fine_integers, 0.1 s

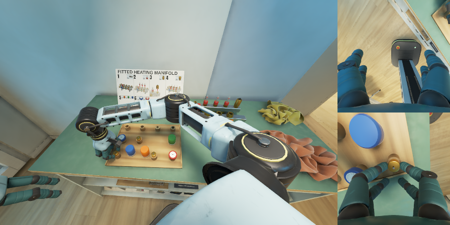R 486 -23 48, 0 0 -100, -49 87 0, 20, tips 18 -18 132, 19 18 132, -19 17 131, -19 -17 131. L 368 185 207, 0 0 -100, 0 -100 0, 112, tips 19 66 131, 19 -66 131, -19 -66 131, -19 66 131. Base. Head -41 44. Camera 115 -53 550, 54 -48 -69, -66 -75 0
48563,-2329,4802,7952,-30392,10,1981,1830,-1770,13165,1857,1831,13170,-1857,1667,13118,-1857,-1720,13106,36831,18455,20747,31406,6,-30,11170,1857,6611,13104,1857,-6608,13104,-1857,-6607,13104,-1857,6615,13101,0,0,0,-7203,7619

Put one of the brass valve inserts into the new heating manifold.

48569,-2320,4765,7954,-30394,7,249,1830,-319,12462,1857,-471,12069,-1857,-384,12114,-1857,331,12102,36854,18472,20733,31415,7,-20,11170,1857,6611,13104,1857,-6608,13104,-1857,-6607,13104,-1857,6615,13101,7,-3,-2,-7201,7619
